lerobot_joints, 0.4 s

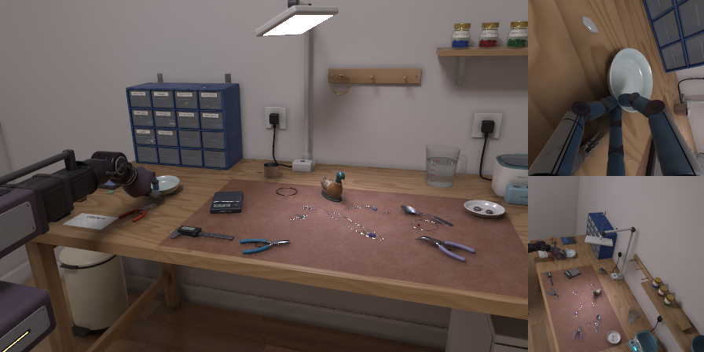R joints -92 63 67 0 -38 60, 17 764 27, -3 79 -61, 85 35 40, 1, tips 0 -6 146, 11 6 146, -6 4 146. Torso joints 458. Camera 717 -258 491, -30 89 -33, 95 31 -3
{"j1.pos": -92.5, "j2.pos": 62.7, "j3.pos": 67.4, "j4.pos": 0.0, "j5.pos": -37.8, "j6.pos": 59.8, "grip.pos": 1, "thumb_x.pos": 0.0, "thumb_y.pos": -6.2, "thumb_z.pos": 145.9, "index_x.pos": 11.0, "index_y.pos": 5.9, "index_z.pos": 146.4, "middle_x.pos": -6.5, "middle_y.pos": 3.7, "middle_z.pos": 146.3, "t1.pos": 457.6}

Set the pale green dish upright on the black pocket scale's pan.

{"j1.pos": -92.5, "j2.pos": 62.7, "j3.pos": 67.5, "j4.pos": 0.0, "j5.pos": -37.7, "j6.pos": 59.8, "grip.pos": 0, "thumb_x.pos": 0.0, "thumb_y.pos": 1.5, "thumb_z.pos": 142.0, "index_x.pos": -0.3, "index_y.pos": -0.5, "index_z.pos": 139.8, "middle_x.pos": 4.1, "middle_y.pos": -2.3, "middle_z.pos": 139.6, "t1.pos": 482.7}
